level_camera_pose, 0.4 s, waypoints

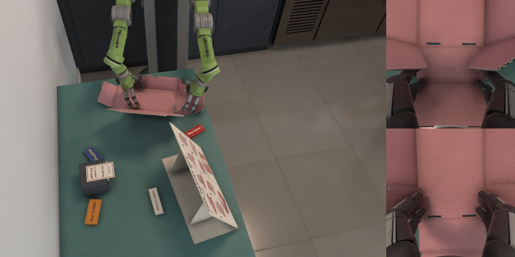R -231 1403 1252, 34 94 -3, -8 0 -100, 107, tips 19 -61 147, 18 61 146, -18 61 147, -18 -62 147. L 36 1404 1228, -36 93 3, 9 0 100, 108, tips 18 62 147, 18 -61 147, -18 -62 146, -18 63 146. Base. Camera 1428, 3 80 60, 100 -4 0
R442851563534594497492500400107t500500500i500500500m500500500r500500500 L509851557464593503509500600108t500500500i500500500m500500500r500500500 B500500500

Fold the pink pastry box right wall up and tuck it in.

R430850564544590496492499400109t501498500i500501500 L509852557463593504509500600108m500499500r500497501
